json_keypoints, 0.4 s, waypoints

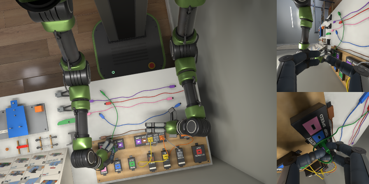R 597 -147 36, -27 58 -77, -88 18 45, 0, tips 0 -3 124, 12 15 132, -12 -1 123. L 525 4 155, -15 -96 -25, 9 24 -97, 14, tips 0 16 130, 12 -15 130, -12 -15 131. Base. Camera 461 -22 1401, -7 2 -100, 18 98 0
{"right": {"points": [630.0, -216.7, 128.7, 606.2, -149.1, 31.9, 588.7, -145.5, 40.8], "thumb": [0.0, -3.4, 124.0], "index": [11.5, 15.3, 132.1], "middle": [-11.5, -1.3, 123.5]}, "left": {"points": [543.1, 118.7, 185.0, 526.1, 8.1, 138.4, 523.2, -0.1, 171.4], "thumb": [0.0, 16.2, 129.6], "index": [11.5, -15.1, 130.4], "middle": [-11.5, -14.9, 130.6]}, "base": [0.0, 0.0, 0.000]}

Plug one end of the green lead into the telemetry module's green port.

{"right": {"points": [627.9, -217.5, 126.1, 613.4, -150.4, 25.8, 579.8, -143.0, 43.0], "thumb": [0.0, -18.9, 131.2], "index": [11.5, 13.1, 130.1], "middle": [-11.5, 22.4, 133.8]}, "left": {"points": [543.5, 118.5, 185.0, 526.9, 7.8, 138.5, 523.9, -0.4, 171.9], "thumb": [0.0, 16.5, 129.6], "index": [11.5, -15.2, 130.5], "middle": [-11.5, -14.8, 130.5]}, "base": [0.0, 0.5, 0.000]}
